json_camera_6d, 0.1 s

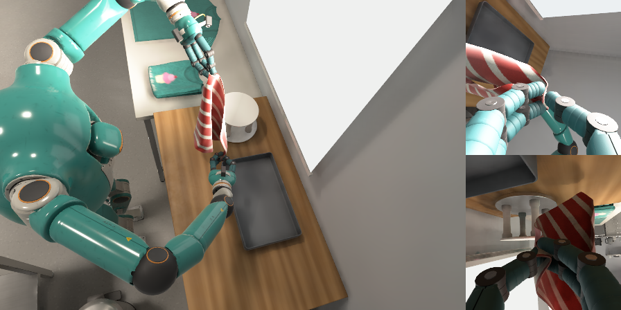R -36 9 1037, -1 -62 79, -99 -8 -8, 0, tips 0 -5 146, 12 2 147, -12 6 147. L -63 -234 799, 48 83 27, 48 1 -88, 0, tips 0 10 146, 12 -7 148, -12 -4 146. Base. Camera 1059, 11 -47 -87
{"right": {"position": [-0.036, 0.009, 1.037], "rotation": [-0.117, 0.784, 0.610, -0.993, -0.083, -0.083], "gripper": 0.000, "thumb": [0.000, -0.005, 0.146], "index": [0.012, 0.002, 0.147], "middle": [-0.012, 0.006, 0.147]}, "left": {"position": [-0.063, -0.234, 0.799], "rotation": [0.731, -0.555, 0.396, 0.482, 0.010, -0.876], "gripper": 0.000, "thumb": [0.000, 0.010, 0.146], "index": [0.012, -0.007, 0.148], "middle": [-0.012, -0.004, 0.146]}, "base": [0.000, 0.000, 0.000]}

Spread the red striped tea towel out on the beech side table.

{"right": {"position": [-0.037, 0.009, 1.037], "rotation": [-0.117, 0.784, 0.610, -0.993, -0.083, -0.084], "gripper": 0.000, "thumb": [0.000, 0.026, 0.126], "index": [0.012, -0.022, 0.133], "middle": [-0.012, -0.017, 0.133]}, "left": {"position": [-0.063, -0.234, 0.799], "rotation": [0.731, -0.555, 0.397, 0.483, 0.009, -0.876], "gripper": 0.000, "thumb": [0.000, -0.021, 0.127], "index": [0.012, 0.021, 0.133], "middle": [-0.012, 0.018, 0.134]}, "base": [0.000, 0.000, 0.000]}
